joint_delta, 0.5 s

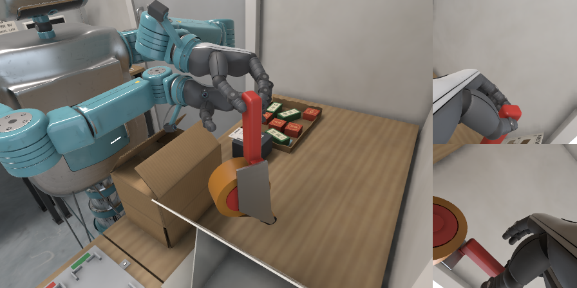R joints 92 -5 -87 87 -4 -84 -3, 595 95 399, 88 -48 0, 48 88 0, 81, tips 15 -1 125, 21 95 126, 4 95 125. L joints 103 21 -78 96 28 -94 150, 647 74 461, 79 -42 -44, -47 -88 -1, 16, tips 12 -29 124, 17 -59 125, 3 -60 125. Torso joints 326. Base. Camera 868 -232 645, -58 58 -57, 74 67 -6

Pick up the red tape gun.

R490539517459495582517501t500500500i500500500m500500500 L499502505500505500500485t506469487i502520491m501511495 B500500500
